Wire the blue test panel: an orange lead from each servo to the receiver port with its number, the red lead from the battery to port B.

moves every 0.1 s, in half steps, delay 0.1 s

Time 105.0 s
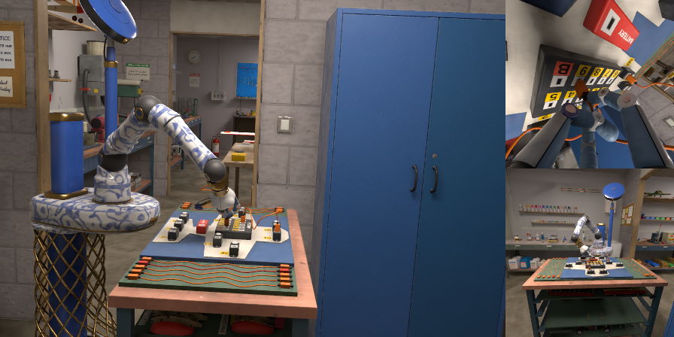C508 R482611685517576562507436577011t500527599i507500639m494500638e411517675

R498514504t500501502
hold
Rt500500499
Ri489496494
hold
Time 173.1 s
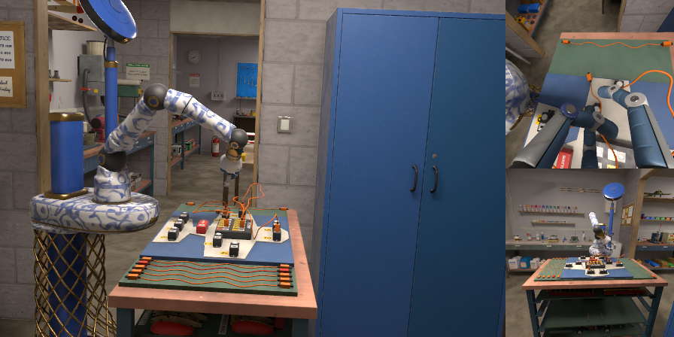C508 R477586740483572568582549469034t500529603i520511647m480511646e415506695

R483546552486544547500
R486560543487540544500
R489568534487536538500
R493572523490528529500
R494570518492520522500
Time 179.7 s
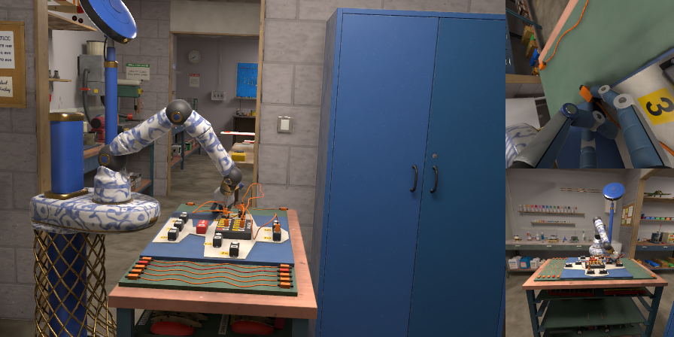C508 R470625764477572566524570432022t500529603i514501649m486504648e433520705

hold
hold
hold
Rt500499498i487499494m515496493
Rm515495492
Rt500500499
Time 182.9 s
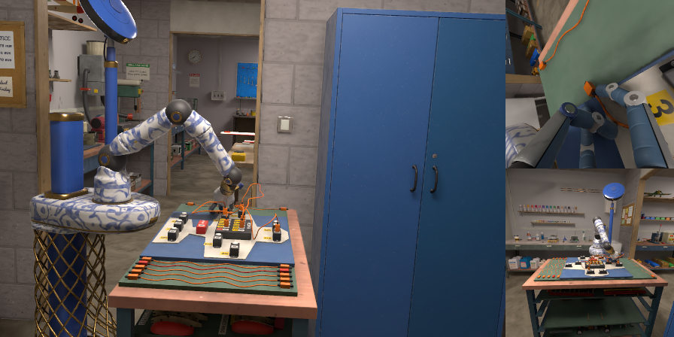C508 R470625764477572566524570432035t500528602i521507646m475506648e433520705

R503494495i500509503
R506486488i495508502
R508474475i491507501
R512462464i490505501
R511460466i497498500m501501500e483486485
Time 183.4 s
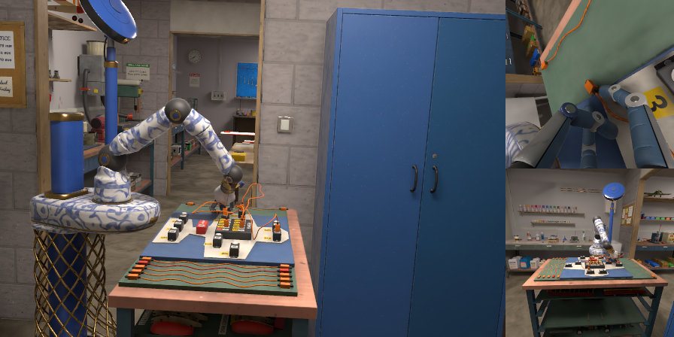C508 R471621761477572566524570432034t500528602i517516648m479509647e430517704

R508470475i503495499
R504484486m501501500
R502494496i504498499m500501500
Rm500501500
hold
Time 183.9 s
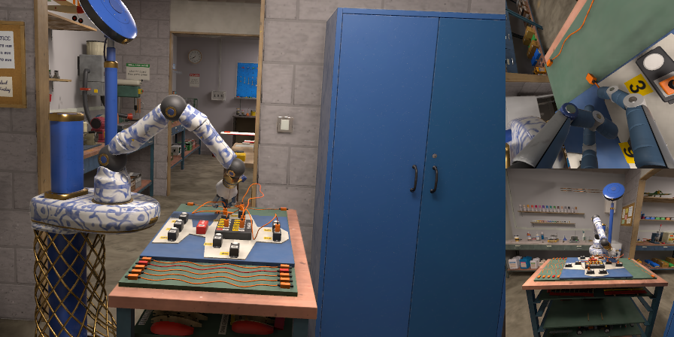C508 R473615756477572566524570432033t500528602i519511647m480511647e429516702

hold
R500500503496500498500
R498500507489500496500
R494502512474500490500
R492504519459500484500
R490506526448498480500
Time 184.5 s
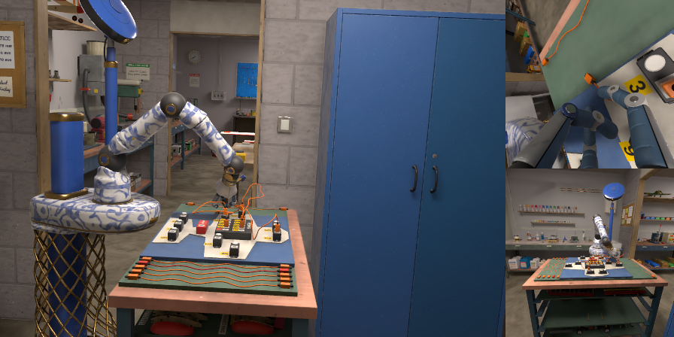C508 R472616757480581556527559424033t500528602i519511647m480511647e425509711

R490508529441498478500
R491508530439498475500
R491506530437498473500
R491508530437498476500
R491508530437498476500
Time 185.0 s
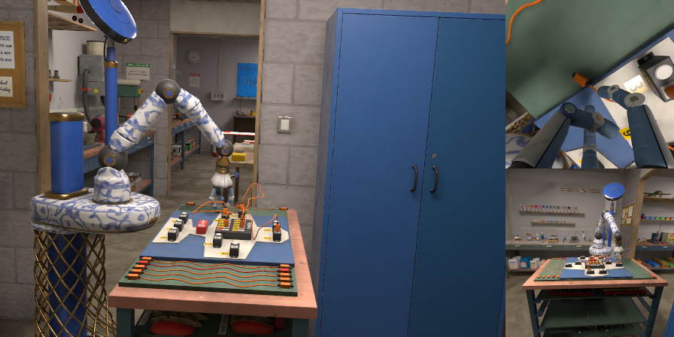C508 R471618763497599513535513407033t500528602i519511647m480511647e417501734

R491510530436498475500
R491510530436498475500
R494512531436498475500
R493512529434500476500
R491512528437500476500
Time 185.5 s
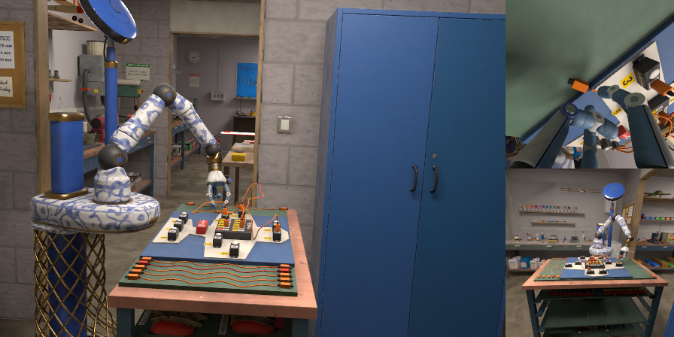C508 R469621771519587454532451419033t500528602i519511647m480511647e407511773

R493512526440498477500
R494510521454498481500
R496508514467498488500
R498504504481500492500
R498502501492500496500
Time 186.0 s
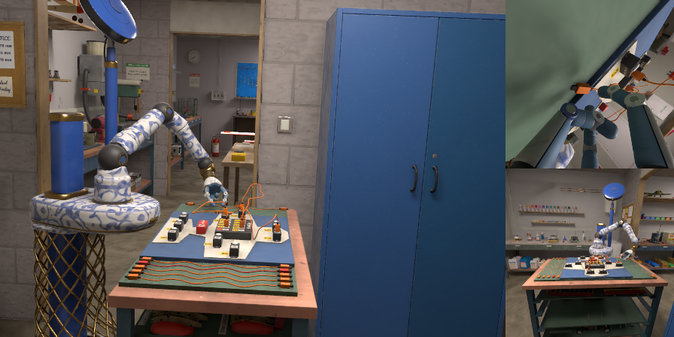C508 R468622775531558424522418446033t500528602i519511647m480511647e403528791

hold
hold
R502492499
R502482499
R500472497508502501500
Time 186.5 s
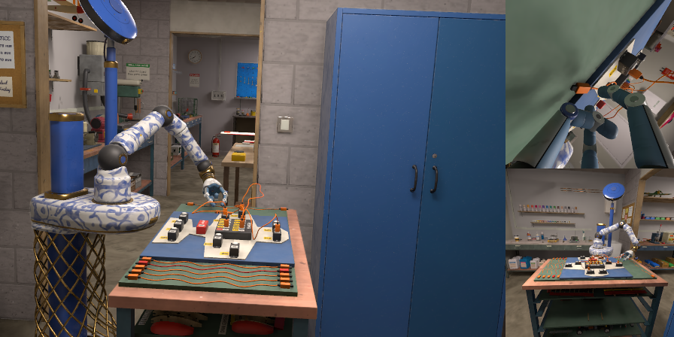C508 R468621775531556423521417448033t500528602i519511647m480511647e402528790

R499468496517502502500
R501474492534504504500
R502482490548508505500
R504488486558512508500
R505494483563514511500
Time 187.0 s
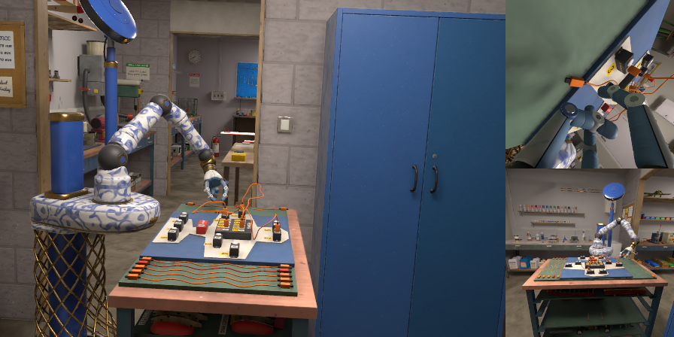C508 R468616774528573437521432430033t500528602i519511647m480511647e402515781

R505496483564514512500
R505496483565516514500
R505496483564518515500
R506498485563518518500
R506498485562516519500
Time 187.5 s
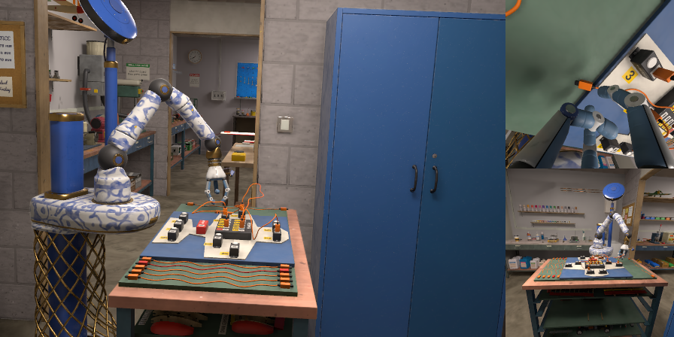C508 R469616771513598484513482402033t500528602i519511647m480511647e407500755

R504498486556514519500
R504498489544512513500
R503500495529508510500
R502500499515502506500
hold
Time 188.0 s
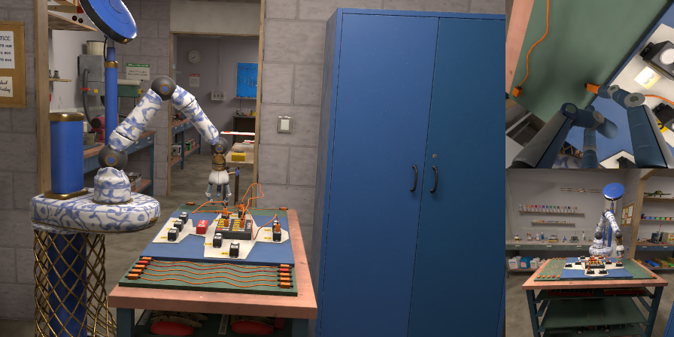C508 R469615769501597525501525403033t500528602i519511647m480511647e414499734

hold
hold
hold
R500516503
R498530507501500502500
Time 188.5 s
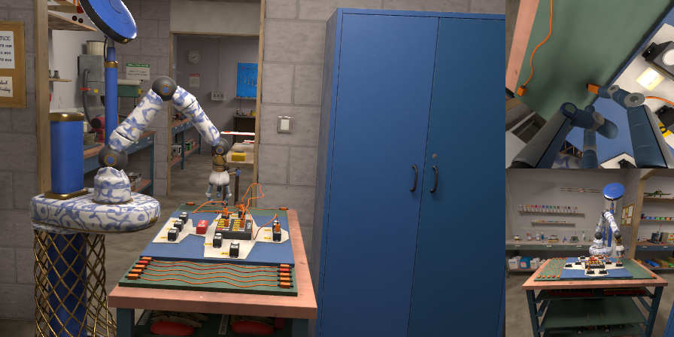C508 R470616769500596527501527404033t500528602i519511647m480511647e414499733

R498540510
R498540510
R498532507
R498522504
R498516501
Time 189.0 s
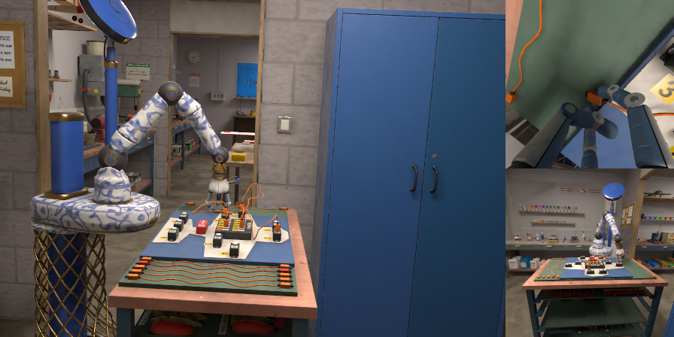C508 R469626772499596528501528404033t500528602i519511647m480511647e421504734

R498512501
hold
hold
hold
Ri492495500m507496500
hold
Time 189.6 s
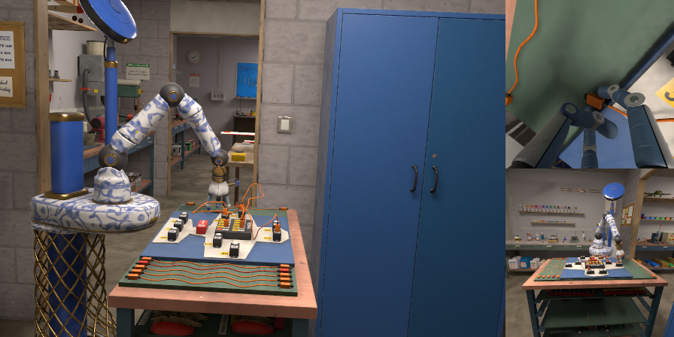C508 R469627772499596528501528404033t500528602i519511647m480511647e421505734

Ri492495499m508496500
Ri490495497m508496499
Ri489495496m509497498
Rm511497497
Ri490497497m512499497
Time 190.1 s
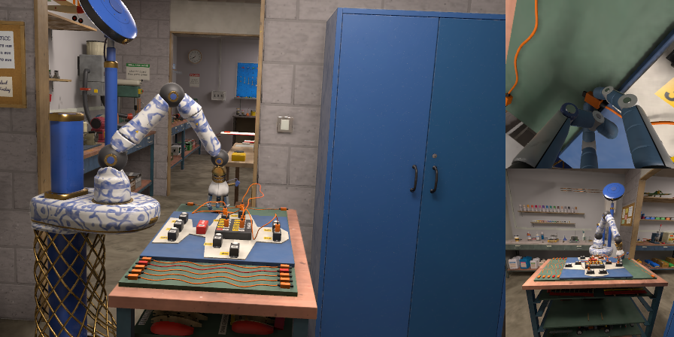C508 R469627772499596528501528404024t500528602i514506648m484506649e421505734

hold
hold
Ri485494492m516495492
hold
hold
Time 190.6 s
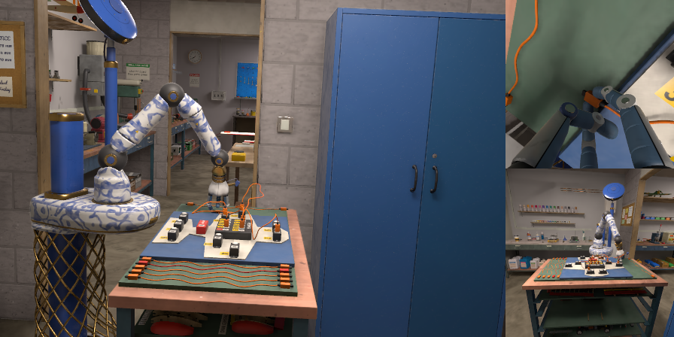C508 R469627772499596528501528404023t500528602i514505648m486504648e421505734

Ri485497493m515498494
Rm515500495
hold
hold
hold
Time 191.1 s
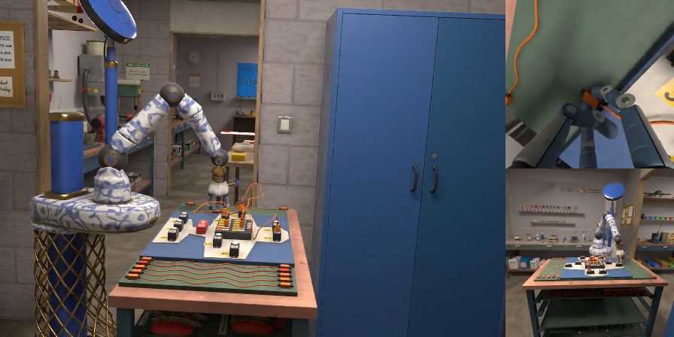C508 R469627772499596528501528404022t500528602i514504648m485502648e421505734

hold
Rt500500498i485495492m515497493
Rt500500499i484495492m516497493
hold
Rt500500501m516499493
hold
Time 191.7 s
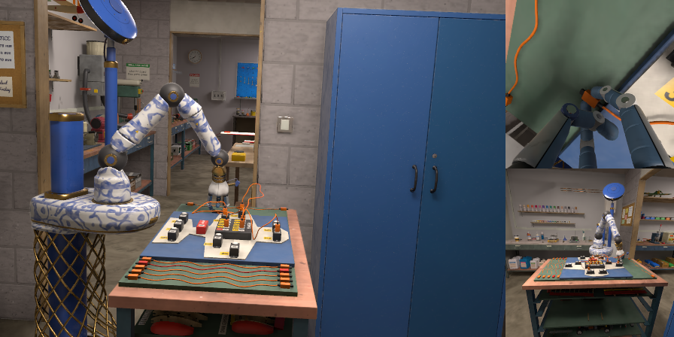C508 R469627772499596528501528404022t500528601i513503647m486501648e421505734

Rt500500501
Rm515500494
hold
hold
R500496500
R500490500e496496495
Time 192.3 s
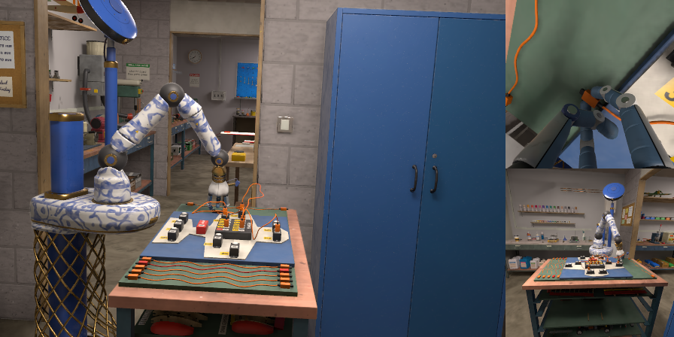C508 R469627772499596528501528404022t500528602i513503647m486501648e421505734

R502476499e488490494
R500460497497500500500e477482498
R502440493494500499500
R503426485490502500500
R505414471486502501500
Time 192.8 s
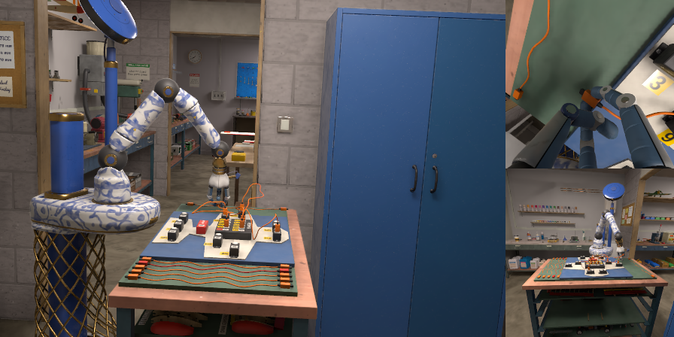C508 R469617771500597525501525403022t500528602i513503647m486501648e416501733

R508408455481500502500
R512410436477500500500
R514416419473502499500
R516426405472502500500
R518438395470502501500
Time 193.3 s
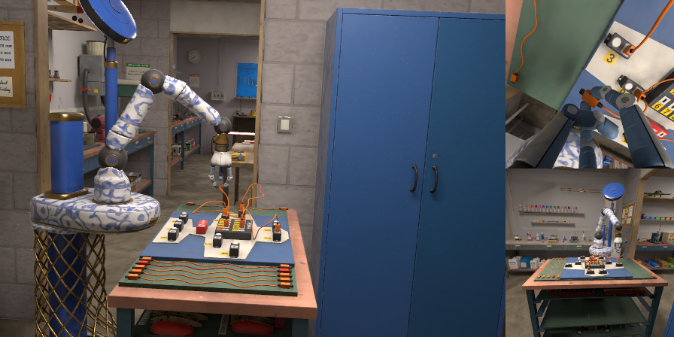C508 R472594755501600507499507400022t500528602i513503647m486501648e403493733

R520452388469502500500
R521464386469502500500
R521476380469502500500
R522488377469502500500
R522498374468502498500
